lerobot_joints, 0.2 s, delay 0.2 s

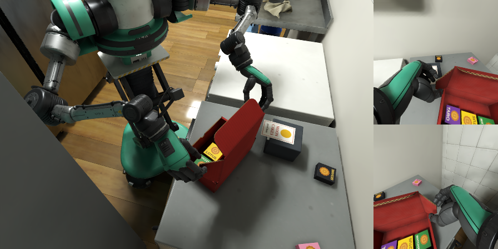R joints 64 42 -51 98 44 -61 82, 636 -109 184, 24 58 -78, 93 -36 2, 28, tips 15 25 125, 21 69 123, 4 67 125, -13 68 122, -28 70 109. L joints 86 59 -82 119 36 -73 126, 571 170 179, 45 -43 -78, -70 -71 -1, 28, tips 15 -25 124, 21 -69 124, 4 -67 125, -13 -68 122, -28 -69 109. Torso joints 269. Base. Camera 846 -299 720, -50 35 -79, 57 82 0
{"right_j1.pos": 64.1, "right_j2.pos": 41.8, "right_j3.pos": -51.4, "right_j4.pos": 98.5, "right_j5.pos": 44.2, "right_j6.pos": -61.5, "right_j7.pos": 81.6, "right_grip.pos": 29, "right_thumb_x.pos": 14.7, "right_thumb_y.pos": 25.3, "right_thumb_z.pos": 124.6, "right_index_x.pos": 20.7, "right_index_y.pos": 68.6, "right_index_z.pos": 122.9, "right_middle_x.pos": 4.1, "right_middle_y.pos": 67.3, "right_middle_z.pos": 125.1, "right_ring_x.pos": -12.6, "right_ring_y.pos": 68.2, "right_ring_z.pos": 121.8, "right_little_x.pos": -27.8, "right_little_y.pos": 69.8, "right_little_z.pos": 108.9, "left_j1.pos": 86.1, "left_j2.pos": 58.9, "left_j3.pos": -82.5, "left_j4.pos": 119.1, "left_j5.pos": 36.5, "left_j6.pos": -72.7, "left_j7.pos": 125.6, "left_grip.pos": 29, "left_thumb_x.pos": 14.9, "left_thumb_y.pos": -25.1, "left_thumb_z.pos": 124.3, "left_index_x.pos": 21.2, "left_index_y.pos": -69.4, "left_index_z.pos": 123.6, "left_middle_x.pos": 4.0, "left_middle_y.pos": -67.0, "left_middle_z.pos": 125.5, "left_ring_x.pos": -12.5, "left_ring_y.pos": -67.7, "left_ring_z.pos": 121.8, "left_little_x.pos": -27.8, "left_little_y.pos": -69.4, "left_little_z.pos": 109.4, "t1.pos": 268.7, "forward.pos": 0.0, "left.pos": 0.0, "turn_left.pos": 0.0}

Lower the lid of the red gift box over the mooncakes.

{"right_j1.pos": 65.8, "right_j2.pos": 42.9, "right_j3.pos": -48.0, "right_j4.pos": 82.8, "right_j5.pos": 73.1, "right_j6.pos": -53.1, "right_j7.pos": 43.9, "right_grip.pos": 28, "right_thumb_x.pos": 14.7, "right_thumb_y.pos": 25.9, "right_thumb_z.pos": 124.6, "right_index_x.pos": 20.6, "right_index_y.pos": 67.3, "right_index_z.pos": 124.4, "right_middle_x.pos": 4.1, "right_middle_y.pos": 67.4, "right_middle_z.pos": 125.0, "right_ring_x.pos": -13.0, "right_ring_y.pos": 68.5, "right_ring_z.pos": 121.8, "right_little_x.pos": -27.8, "right_little_y.pos": 70.1, "right_little_z.pos": 108.9, "left_j1.pos": 85.4, "left_j2.pos": 71.2, "left_j3.pos": -81.9, "left_j4.pos": 115.2, "left_j5.pos": 51.6, "left_j6.pos": -47.0, "left_j7.pos": 99.5, "left_grip.pos": 28, "left_thumb_x.pos": 15.0, "left_thumb_y.pos": -25.6, "left_thumb_z.pos": 124.3, "left_index_x.pos": 21.2, "left_index_y.pos": -67.5, "left_index_z.pos": 125.1, "left_middle_x.pos": 3.4, "left_middle_y.pos": -67.3, "left_middle_z.pos": 125.5, "left_ring_x.pos": -12.7, "left_ring_y.pos": -67.7, "left_ring_z.pos": 121.6, "left_little_x.pos": -27.7, "left_little_y.pos": -69.5, "left_little_z.pos": 109.4, "t1.pos": 268.5, "forward.pos": -0.1, "left.pos": 0.0, "turn_left.pos": 0.0}
